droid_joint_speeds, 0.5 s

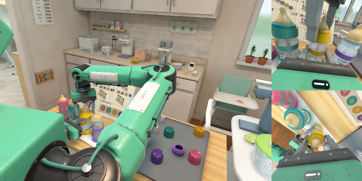R joints 103 19 -99 100 -78 83 -135, 537 -1 127, 0 0 -100, 57 -82 0, 68. L joints 40 32 -76 127 150 63 74, 540 -1 66, 91 -41 -10, -41 -91 0, 53. Torso joints 617. Base. Camera -109 -344 585, 90 13 -42, 17 -98 6

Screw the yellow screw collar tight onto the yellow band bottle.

[0.00, 0.00, 0.00, 0.01, 0.00, 0.00, 0.00, 0.71, 0.00, 0.00, 0.00, 0.00, 0.00, 0.00, 0.00, 0.61, 0.000, 0.000, 0.000, 0.000]
